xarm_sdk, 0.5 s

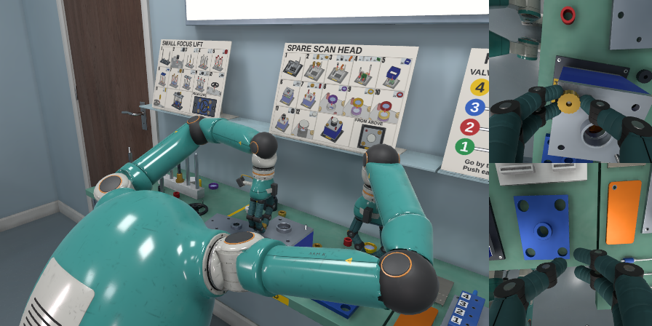R 367 -402 157, 1 0 -100, -1 -100 0, 7, tips 0 -13 146, 12 12 147, -12 12 147. L 350 -101 133, 0 -1 -100, 99 11 0, 18, tips 0 18 146, 12 -17 147, -12 -17 147. Base. Camera -391 -651 651, 72 60 -34, 64 -77 0
right.set_servo_cartesian([367.0, -401.8, 157.0, -179.9, -0.5, -0.6])
right.set_gripper_position(49)
right.move_thumb(0.0, -12.7, 145.6)
right.move_index(11.5, 11.6, 147.0)
right.move_middle(-11.5, 11.7, 147.0)
left.set_servo_cartesian([350.0, -101.1, 132.6, -179.8, 0.3, 96.2])
left.set_gripper_position(123)
left.move_thumb(0.0, 18.5, 145.6)
left.move_index(11.5, -16.6, 146.5)
left.move_middle(-11.5, -17.2, 146.9)
base.move(0.0, 0.0, 0.0)

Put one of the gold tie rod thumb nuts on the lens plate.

right.set_servo_cartesian([367.1, -401.8, 157.0, -179.9, -0.4, -0.6])
right.set_gripper_position(50)
right.move_thumb(0.0, -12.8, 145.6)
right.move_index(11.5, 11.1, 147.0)
right.move_middle(-11.5, 12.2, 147.1)
left.set_servo_cartesian([349.1, -103.2, 132.6, -180.1, -0.1, 30.0])
left.set_gripper_position(22)
left.move_thumb(0.0, 15.5, 144.6)
left.move_index(11.5, -12.9, 145.6)
left.move_middle(-11.5, -15.2, 146.0)
